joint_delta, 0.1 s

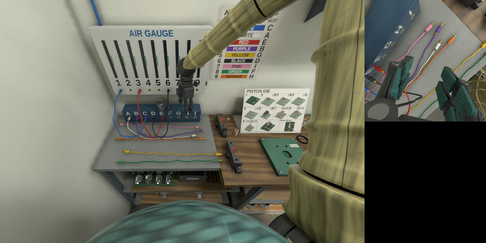R joints 142 16 22 108 -38 -46 114, 709 -150 1093, 0 0 -100, -97 -23 0, 54. Torso joints 712. Base. Camera 130 -16 1564, 70 -14 -70, -19 -98 0

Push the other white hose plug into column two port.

R484482459531501569582500 B500500500
